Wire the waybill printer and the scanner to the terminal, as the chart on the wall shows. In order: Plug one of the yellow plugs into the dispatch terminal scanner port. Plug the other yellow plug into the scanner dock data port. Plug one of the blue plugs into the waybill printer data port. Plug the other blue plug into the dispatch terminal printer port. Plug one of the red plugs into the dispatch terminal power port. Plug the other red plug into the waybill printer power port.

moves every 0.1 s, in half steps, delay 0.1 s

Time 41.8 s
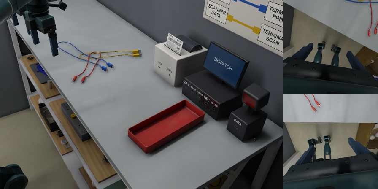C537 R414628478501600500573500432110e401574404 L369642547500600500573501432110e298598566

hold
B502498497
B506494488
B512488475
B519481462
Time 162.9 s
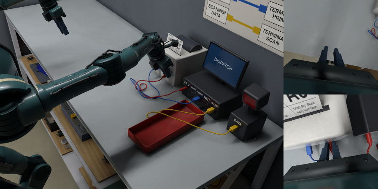C537 R530677516539588526555500416011e476621435 L415647549533594508562485423020e329624554

hold
hold
hold
hold
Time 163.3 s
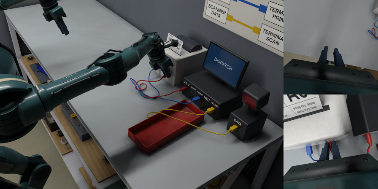C537 R530677516540588526555500416011e476620434 L415647550532594508562485423020e329624555

R502502504504500498500
R497502498
R487502491
R476502489501500498500
R468502487
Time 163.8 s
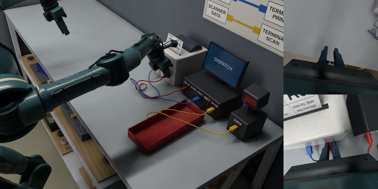C537 R530677515541587528555501416011e478619431 L415647550532594508563485423020e329624555

R468504494501500498500
R478504498
R485502497
R494500498502500501500
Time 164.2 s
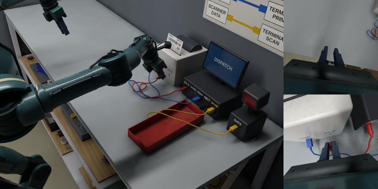C537 R524678514542586528555500416011e480616428 L415647550532594508562485423020e329624554

hold
hold
R503500499
R506498499
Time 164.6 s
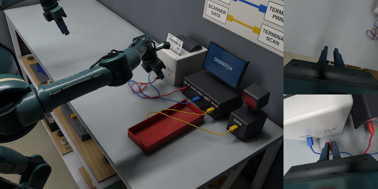C537 R523678514542586529555501416011e481615427 L415647550532594508562485423020e329624554

R509498501498500499500
R509498501497500501500
R509500501
R512498500
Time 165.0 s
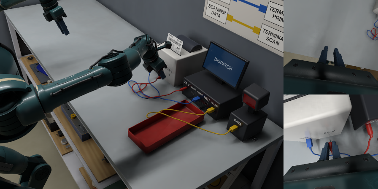C537 R525677514542586528555500416011e480616428 L415647550532594508562485423020e329624554

R512498500
R511498502
R511500502497500501500
R509500504
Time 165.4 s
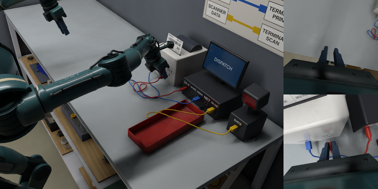C537 R527677514542587528555500416011e480617429 L415647550532594508562485423020e329624554

R508500505500500500500
R508500505
R510500506
R512500508
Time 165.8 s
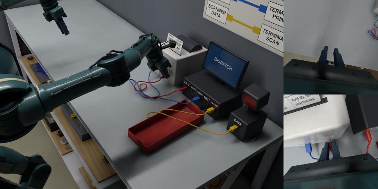C537 R529677515541587527555500416011e479618431 L415647550532594508562485423020e329624554

R512500508
R513500509
R515500510
R519500512
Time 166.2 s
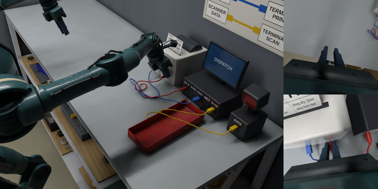C537 R530677515541588526555500416011e477620433 L415647549533594508562485423020e329624554

R520500513
R522500514
R524502515
R526502514
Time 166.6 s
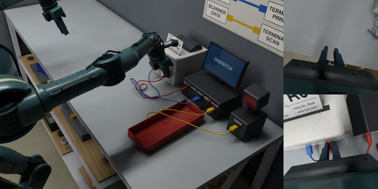C537 R530677516539588525555499416011e475622436 L414647549533594508562485423020e329624554

R503506502500500500500
hold
hold
R504506505
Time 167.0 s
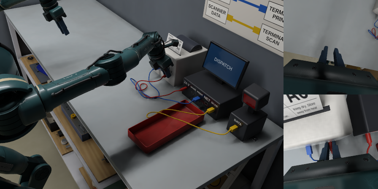C537 R530677516539589524555499416011e476621435 L415647550532594508562485423020e329624555

hold
hold
R501506503
R499506502500500500510
R497506501500500500507
